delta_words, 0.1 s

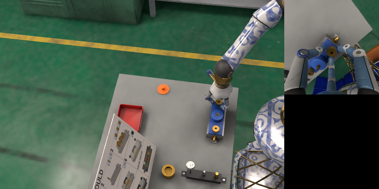R 210 1479 850, 0 100 0, 100 0 -3, 34, tips 0 -25 147, 23 13 147, -20 11 147. Base. Camera 1558, -7 85 52, 100 9 0

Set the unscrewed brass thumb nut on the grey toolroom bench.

R left 1 up 1 cw 26 open 8t500496500i502502500m496502500
